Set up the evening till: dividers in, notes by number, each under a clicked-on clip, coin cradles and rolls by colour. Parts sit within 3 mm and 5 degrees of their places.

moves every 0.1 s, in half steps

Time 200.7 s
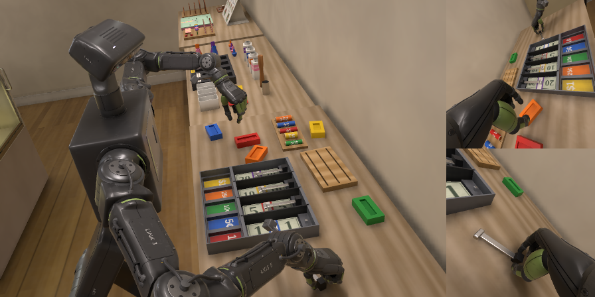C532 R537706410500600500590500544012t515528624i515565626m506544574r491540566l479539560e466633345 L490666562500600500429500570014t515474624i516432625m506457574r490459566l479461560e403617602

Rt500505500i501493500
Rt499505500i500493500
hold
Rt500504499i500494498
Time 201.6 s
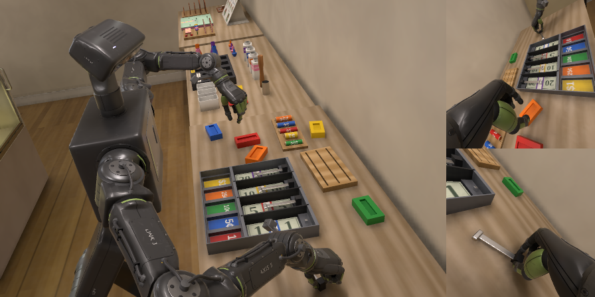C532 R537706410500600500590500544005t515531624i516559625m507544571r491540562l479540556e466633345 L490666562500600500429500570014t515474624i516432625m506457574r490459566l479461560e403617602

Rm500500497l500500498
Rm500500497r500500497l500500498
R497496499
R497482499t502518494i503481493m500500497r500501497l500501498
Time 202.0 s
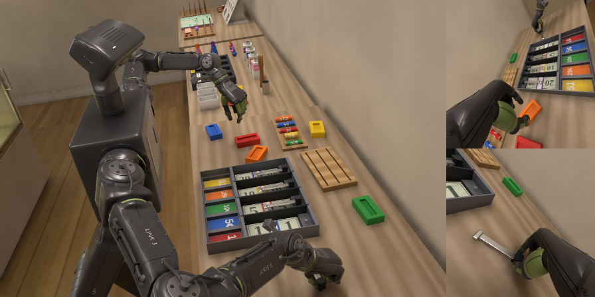C532 R537706410500600500590500544005t515532624i516559626m507544567r491540559l479540553e466633345 L490666562500600500429500570014t515474624i516432625m506457574r490459566l479461560e403617602

R497464499
R498440501m500500497l500501498
R499424504501498502500m500500497r499501499
R500428517501488502500
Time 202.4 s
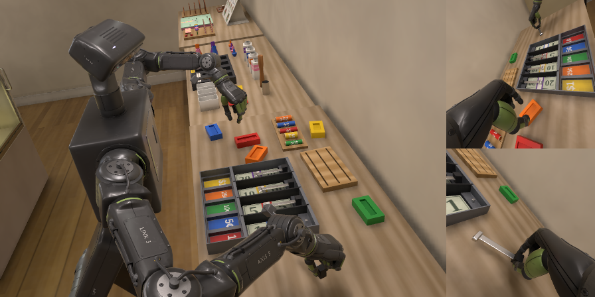C532 R538693410500600500589500545005t515532624i516559626m507544563r490541557l478541551e465630344 L490666562500600500429500570014t515474624i516432625m506457574r490459566l479461560e403617602

R498444535500478500500
R498468547500470500500m500501499r500502499
R500490553500466500500
R501504555500464500500
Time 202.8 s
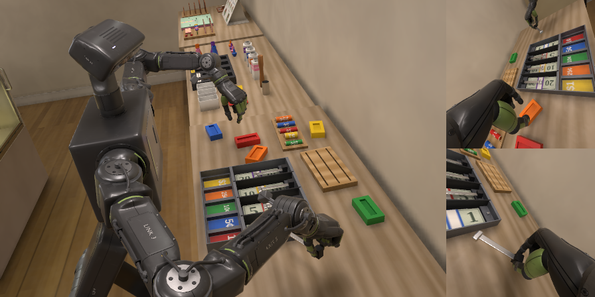C532 R537687421500600500577500564006t515532624i516559626m507545562r490543556l478541551e469629346 L490666562500600500429500570014t515474624i516432625m506457574r490459566l479461560e403617602

R499504558500462500500
R499504556500464500500
R499504556502464499500e537502527
R499504556502464499500
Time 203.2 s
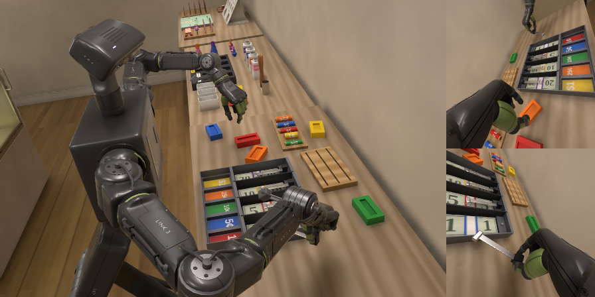C532 R537689432500600500559500581006t515532624i516559626m507545562r490543556l478541551e478630352 L490666562500600500429500570014t515474624i516432625m506457574r490459566l479461560e403617602

R498502554500464500500
R498502554500464500500
R499504556500462500500
R499504556500464500500
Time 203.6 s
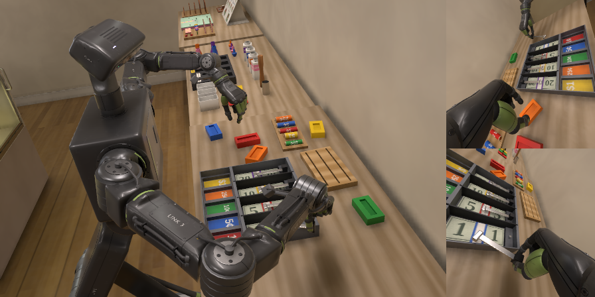C532 R537690446500600500531500595006t515532624i516559626m507545562r490543556l478541551e487632360 L490666562500600500429500570014t515474624i516432625m506457574r490459566l479461560e403617602

R498504554500464500500
R500502553500464500500
R500502553500464500500
R497504552500466500500e534506554
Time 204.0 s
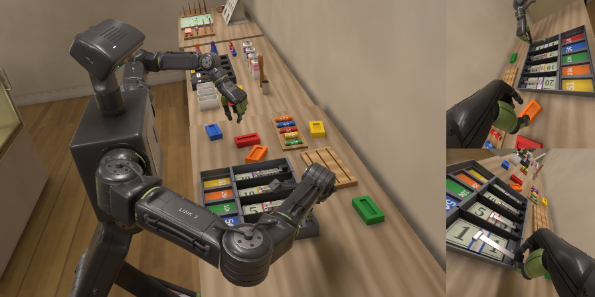C532 R537691456500600500507500600006t515532624i516559626m507545562r490543556l478541551e495635371 L490666562500600500429500570014t515474624i516432625m506457574r490459566l479461560e403617602

R497502546502470499500
R499500534502476499500
R497500522500484500500
hold
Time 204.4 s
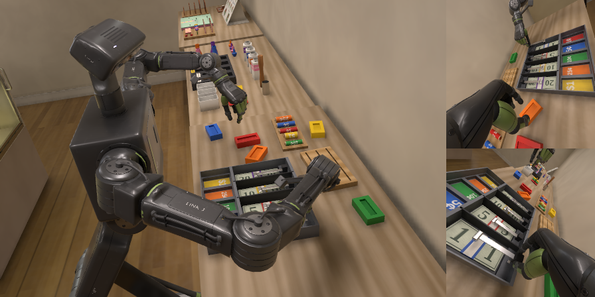C532 R537692465500600500488500599006t515532624i516559626m507545562r490543556l478541551e499637380 L490666563500600500429500570014t515474624i516432625m506457574r490459566l479461560e403617602

hold
R499498496
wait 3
R499498498
Rt503519494
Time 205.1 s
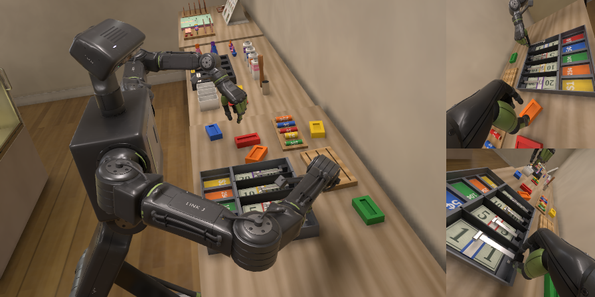C532 R537692465500600500488500599006t515532624i516559626m507545562r490543556l478541551e499637380 L490666563500600500429500570014t515474624i516432625m506457574r490459566l479461560e403617602

R499498496
hold
hold
hold
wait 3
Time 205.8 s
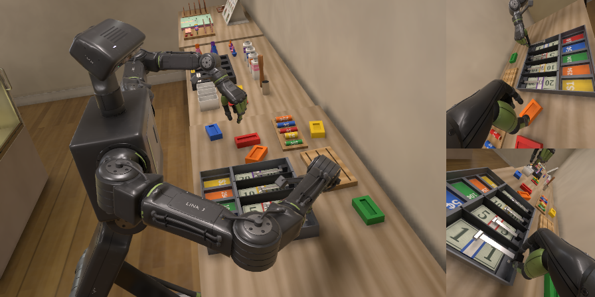C532 R537692465500600500488500599006t515532624i516559626m507545562r490543556l478541551e499637380 L490666563500600500429500570014t515474624i516432625m506457574r490459566l479461560e403617602

R497510497t504528488i506473487m500499501
R497524497t505534484i507466482
R497532497501500502500t505535483i507466481
R497530499t505535483i508465481
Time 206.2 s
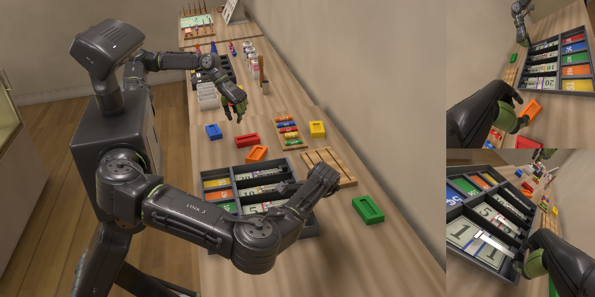C532 R537697464499600500488500599004t515533624i516559626m507544563r490543556l478541551e499639381 L490666563500600500429500570014t515474624i516432625m506457574r490459566l479461560e403617602

R497522499i507465481m500501500
R499514498
R499510498
R497510499
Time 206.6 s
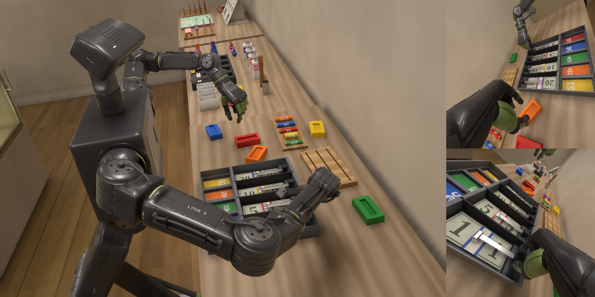C532 R537700465499600500488500599004t515533624i516559626m507545563r490543556l478541551e499641381 L490666563500600500429500570014t515474624i516432625m506457574r490459566l479461560e403617602

R497506497
hold
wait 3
R499500498
R499502498500502500500
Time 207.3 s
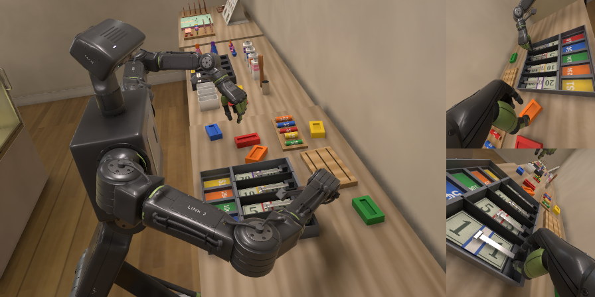C532 R537702465499600500488500599004t515533624i516559626m507545563r490543556l478541551e499642381 L490666563500600500429500570014t515474624i516432625m506457574r490459566l479461560e403617602

R497508499
R497514497
R497522497
R497530497
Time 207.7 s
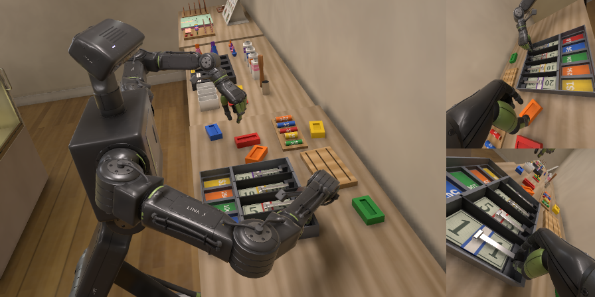C532 R537702465499600501490499599004t515533624i516559626m507545563r490543556l478541551e498643381 L490666562500600500429500570014t515474624i516432625m506457574r490459566l479461560e403617602

R497538497
R497544497e501512508
R496546495
R496548495
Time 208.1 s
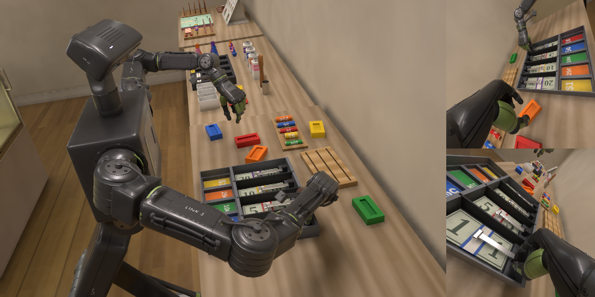C532 R537703465500600502490498599005t516532624i516557625m507545563r490543556l478541551e499642382 L489666562500600500429500570014t515474624i516432625m506457574r490459566l479461560e403617602

hold
R496544495
R495534493
R495522493
R498512494
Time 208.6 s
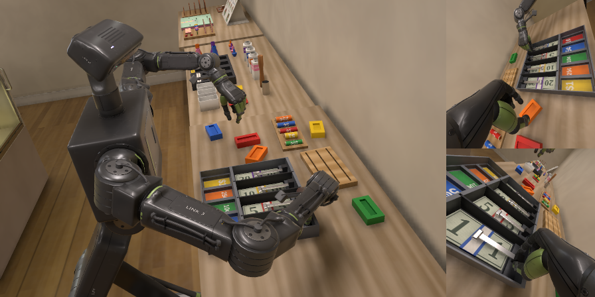C532 R537703465500600501490499599005t515531624i516557625m507545563r490543556l478541551e499642382 L490666563500600500429500570014t515474624i516432625m506457574r490459566l479461560e403617602

R498504494
R496502495
hold
hold
R496500495t503533486i506469484
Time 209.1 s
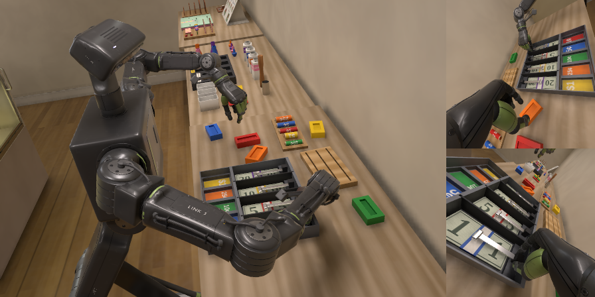C532 R537702465499600501489499599005t515531624i516557625m507545563r490543556l478541551e499642382 L490666563500600500429500570014t515474624i516432625m506457574r490459566l479461560e403617602

R496496495t502526491i504476489m500500499
R499494496t502519494i503481493
R499492496t501515496i502484495
R497490497t501513497i502487496
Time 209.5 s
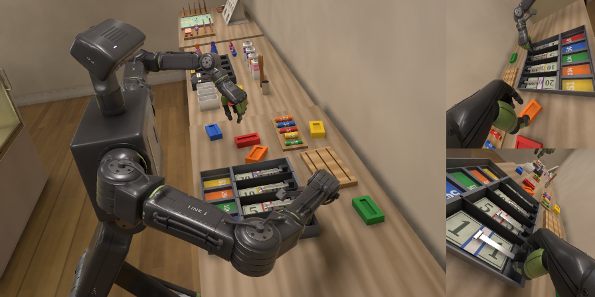C532 R537702465499600500489500599006t515531625i516559626m507545562r490543556l478541551e499642381 L490666563500600500429500570014t515474624i516432625m506457574r490459566l479461560e403617602

Rt501511497i502489496
R499492496t501509498i502490497
Rt501508498i501491497m500500501
Rt501507498m500499502r500500501
Rt501506498i501491497l500500501
Rm500499502r500499502
Rt501505499i501492498m499500502r500499502l500499502
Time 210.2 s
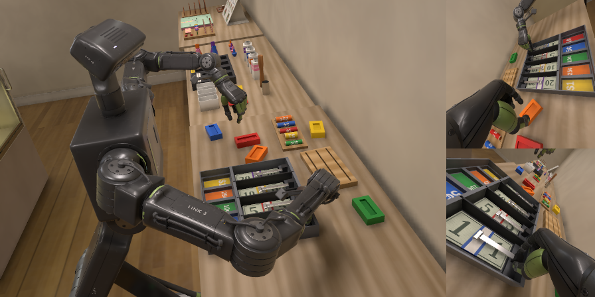C532 R537702465499600500489500599006t515531624i515560626m507544565r490542558l478541552e499642381 L490666563500600500429500570014t515474624i516432625m506457574r490459566l479461560e403617602

Rm499500502l501499502
Rm500500502r500500502
Rt500504499i501494498r500500501
Rt500501499i500498499m500500499r500500499l500500499
Rt500499500i500501500r500500499
Rt500497500i500503500
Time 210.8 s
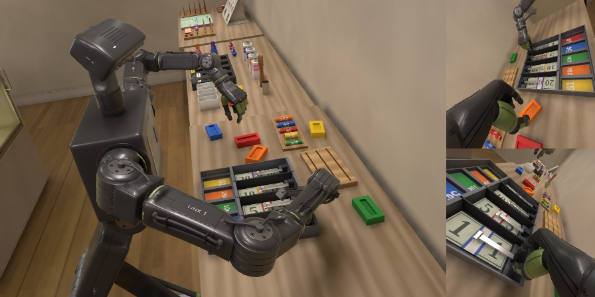C532 R537701465499600500489500599008t515530625i515561626m506544565r490542558l478540553e499641381 L490666563500600500429500570014t515474624i516432625m506457574r490459566l479461560e403617602

Rt500495500i499505500
Rt500493500i499508499m500500502r500499503l500500503
Rt500498500i499505499m500500504r500498503
Ri500502499r500497504l500499503
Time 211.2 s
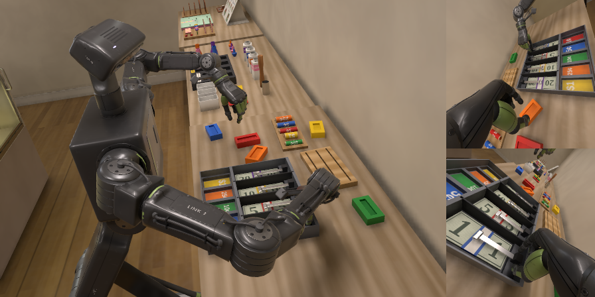C532 R537701465499600500489500599016t515525625i515568625m506544568r490540561l478540555e499641381 L490666563500600500429500570014t515474624i516432625m506457574r490459566l479461560e403617602

Rr500498503l500500502
Rm500500502r500500502
Rm500500502r500500502l500500502
Rm500500502
Rm500500502r500500502
R497496499m500500502r500501502l501499502
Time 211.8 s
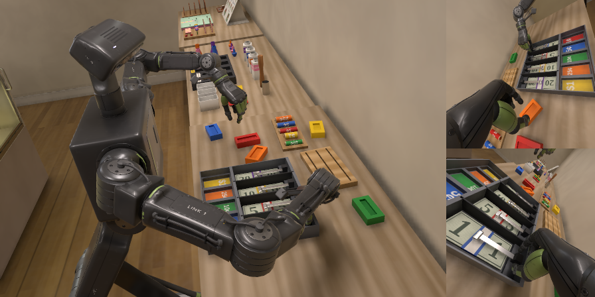C532 R537701465499600500489500599015t515526625i515568625m506544571r490539565l478540558e499641381 L490666563500600500429500570014t515474624i516432625m506457574r490459566l479461560e403617602

R497486499m500500502
R499472498m500500502
R499456498m500500502
R499446498
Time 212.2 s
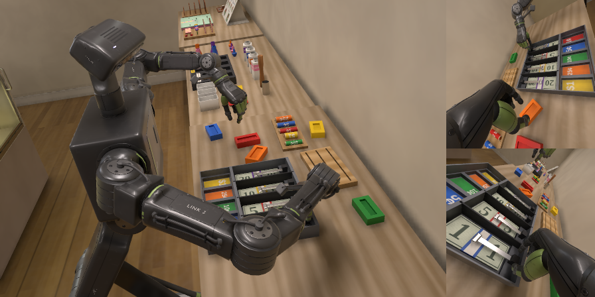C532 R537696465499600500489500599015t515526625i515568625m507543573r490540566l479539560e499639380 L490666563500600500429500570014t515474624i516432625m506457574r490459566l479461560e403617602

R499438498e505466496
R497438499
R497448499
R497464497
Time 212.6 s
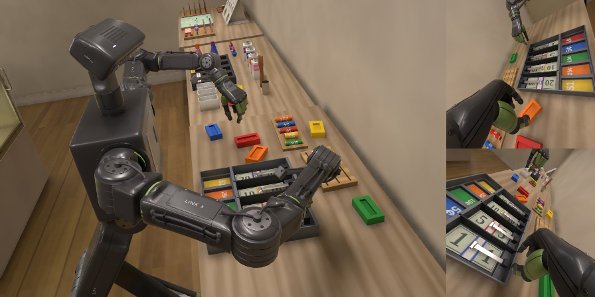C532 R537684465499600500489500599015t515526625i515568625m507543574r490540566l479539560e500633380 L490666563500600500429500570014t515474624i516432625m506457574r490459566l479461560e403617602

R497482497
hold
R499498498
hold
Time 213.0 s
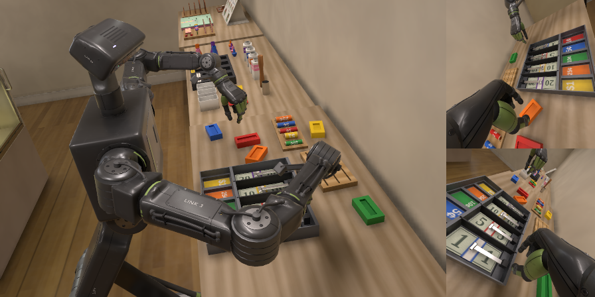C532 R537682465499600500489500599015t515526625i515568625m507543574r490540566l479539560e500632379 L490666563500600500429500570014t515474624i516432625m506457574r490459566l479461560e403617602

hold
Rt500496501i500505502m499500505
Rt500485502i501516503m499504522
Rt500472501i504528501m498527544
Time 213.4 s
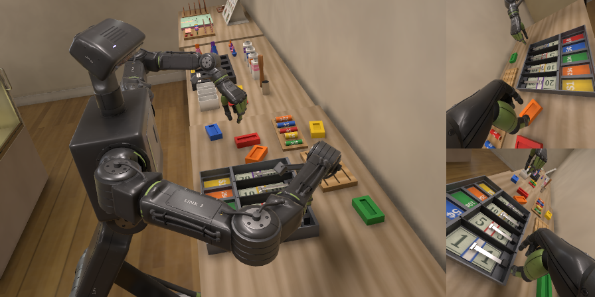C532 R537682465499600500489500599022t515521626i515575627m506543581r490540566l479539560e500632379 L490666563500600500429500570014t515474624i516432625m506457574r490459566l479461560e403617602

Rt500468498i507530497m498551545
Rt500476496i506522496m499553528
Ri505511497m502539508
Rm502519500
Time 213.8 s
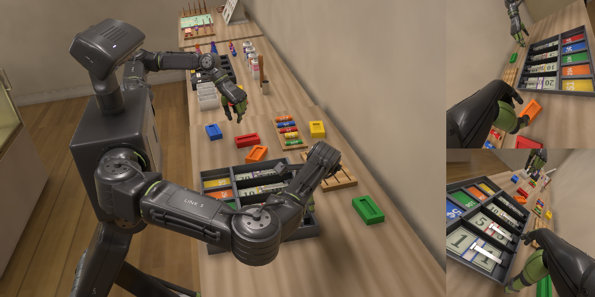C532 R537682465499600500489500599096t515489623i523605624m505601626r490540566l479539560e500632379 L490666563500600500429500570014t515474624i516432625m506457574r490459566l479461560e403617602

hold
hold
hold
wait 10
R498500507498502501500t500515501i500487501m500491500
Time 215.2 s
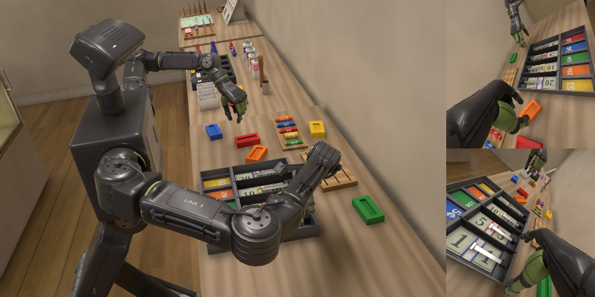C532 R537682465499600500489500599096t515489623i523605624m506606625r490540566l479539560e500632379 L490666563500600500429500570014t515474624i516432625m506457574r490459566l479461560e403617602

R499500515497504499500t500517501i500484501m500488500
R500500523497506499500t500515501i500486501m500488500
R497502529496508499500t500513500i500488500m500488500
R498504537494510500500t500515500i500488500m501488500
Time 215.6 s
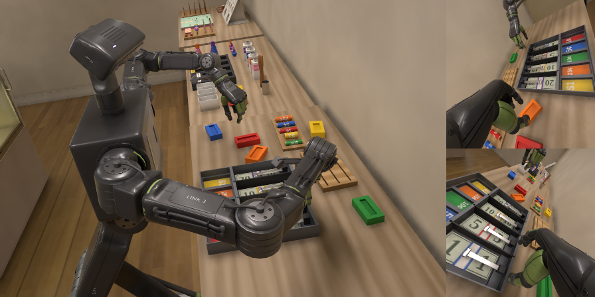C532 R537683471499600496495504600064t515509624i523586626m506590625r490540566l479539560e502631383 L490666563500600500429500570014t515474624i516432625m506457574r490459566l479461560e403617602

R499504545493512498500t500514500i500489500m501488500
R500504549493514498500t500512500i500488500m500488500
R502506552491514499500t500509500i500488500m500488500e520484556
R501506557491514499500t500508500i500490500m500488500
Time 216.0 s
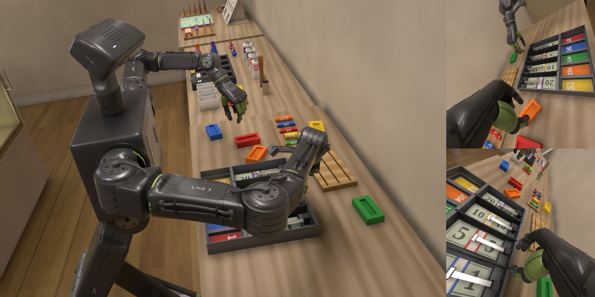C532 R538684482498599490505510599034t515523624i523571626m506575625r490540566l479539560e506629393 L490666563500600500429500570014t515474624i516432625m506457574r490459566l479461560e403617602

R499506558491516499500t500502500m500493500
R500506559491516499500t500502500m500495500
R501504557491514499500t501503499i500497499m500498499
R501506555490514501500t502516495i499491497m500492497r500500498l500501498
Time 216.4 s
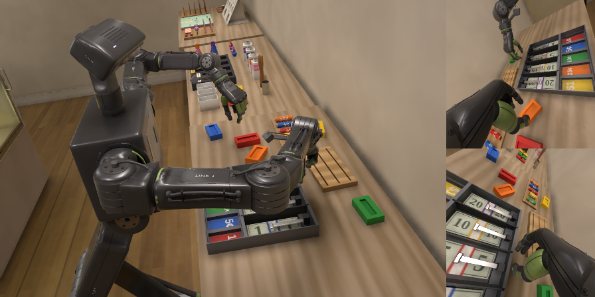C532 R538686495497598483516517597025t515527624i523566625m506568625r490540566l479539560e508627407 L490666563500600500429500570014t515474624i516432625m506457574r490459566l479461560e403617602

R501506555490516501500t501505499i500497499m500497499r500500499l500500499
R499504551492514501500t501513497i500494499m499493498r500500498l500500498e500492572
R500504547494512500500t499497502i501502501m500501501r500500501l500500501e498490565 Le503510503
R501504538496510499500t499492502i501505501m500503501
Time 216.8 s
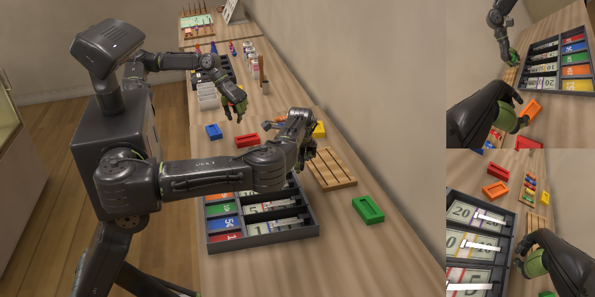C532 R538688506493597477525524594011t516536622i523561624m506563624r491540565l479539559e508626422 L490667563500600500429500570014t515474624i516432625m506457574r490459566l479461560e403617602

R500502530496508499500m500504502
R500500523496506499500i500504501
R498500518498506501500m500501501
R499500509
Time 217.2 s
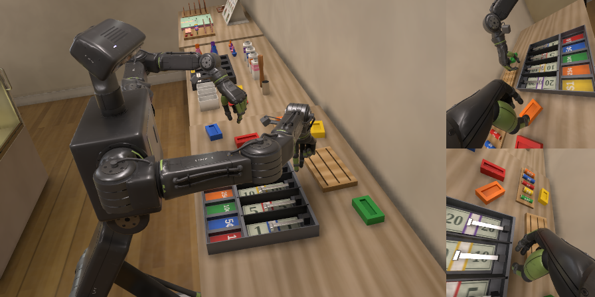C532 R538688511491596475530527592024t515527624i524567625m506567625r491540566l479539559e507626430 L490666563500600500429500570014t515474624i516432625m506457574r490459566l479461560e403618602

R498498501
hold
hold
hold
hold
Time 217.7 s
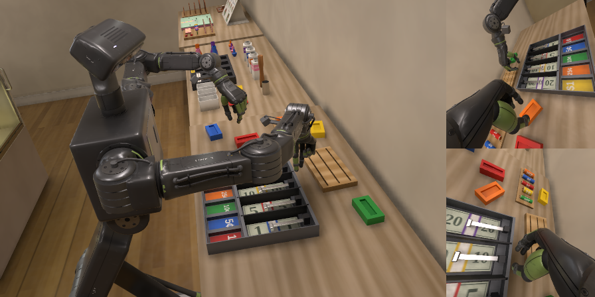C532 R538688511492596475530526592024t515527624i524567625m506567626r491540566l479539559e507626431 L490666563500600500429500570014t515474624i516432625m506457574r490459566l479461560e403618602

B500501503
B502505513
B503511528
B504516543
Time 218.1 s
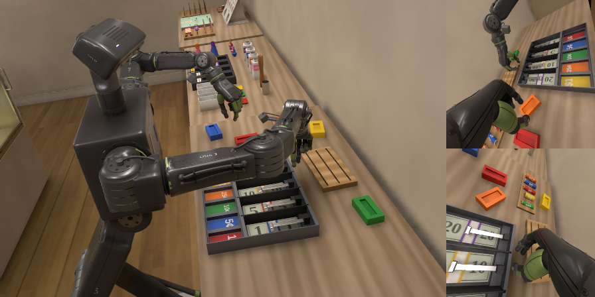C532 R536688520493597475525526593024t515527624i524567625m506567626r491540566l479539559e509626437 L485666569500600500425500566014t515474624i516432625m506457574r490459566l479461560e398618603

B505521554
B506525563
B507527569
B507528572
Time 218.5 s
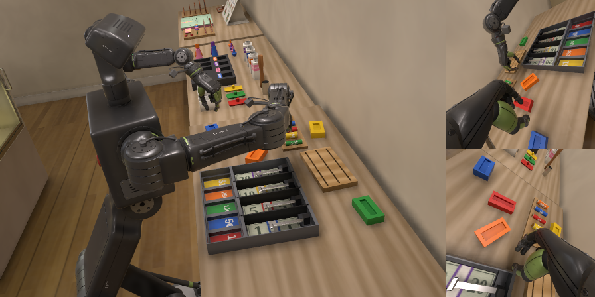C532 R524688556498596474506526596024t515527624i524567625m506567626r491540566l479539559e514626465 L465667594500600500413500550014t515474624i516432625m506457574r490459566l479461560e375618609

B506528572
B506526569
B505523562
B505520553
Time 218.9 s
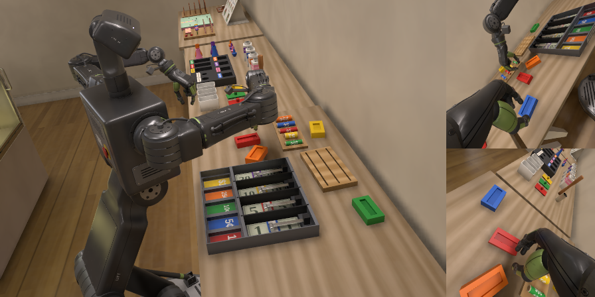C532 R507688584503596474489526596024t515527624i524567625m506567626r491540566l479539559e513626498 L442667611500600500406500534014t515474624i516432625m506457574r490459566l479461560e347618609

R502498495500500500500 B504516541
B503510527
B501505512
hold
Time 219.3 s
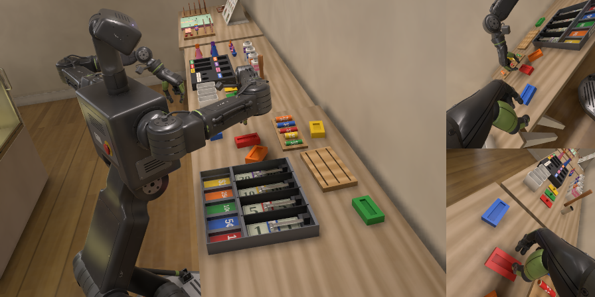C532 R497688597505596474480527594024t515527624i524567625m506567626r491540566l479539559e511626512 L430667618500600500403500525014t515474624i516432625m506457574r490459566l479461560e335618608

hold
hold
hold
R496498499
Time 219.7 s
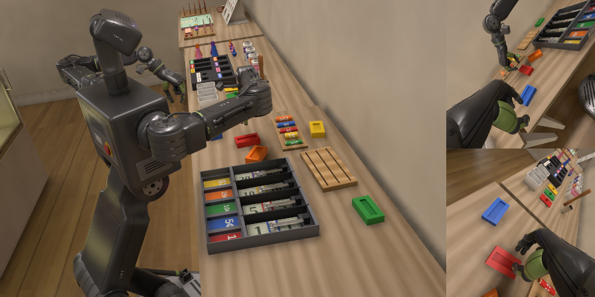C532 R498688597505596474480527594024t515527624i524567625m506567626r491540566l479539559e510626512 L431666617500600500403500526014t515474624i516432625m506457574r490459566l479461560e336618608

hold
hold
hold
hold
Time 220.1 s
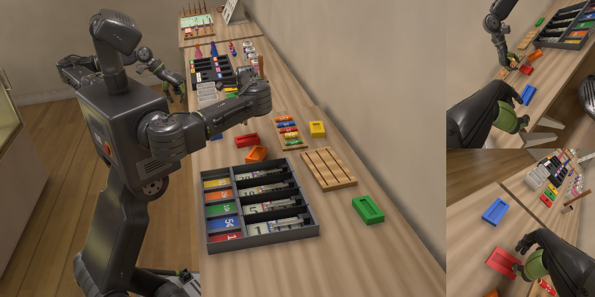C532 R498688597505596474480527594024t515527624i524567625m506567626r491540566l479539559e510626511 L430666617500600500403500525014t515474624i516432625m506457574r490459566l479461560e336618608

hold
L499498498
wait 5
R499498496
hold
hold
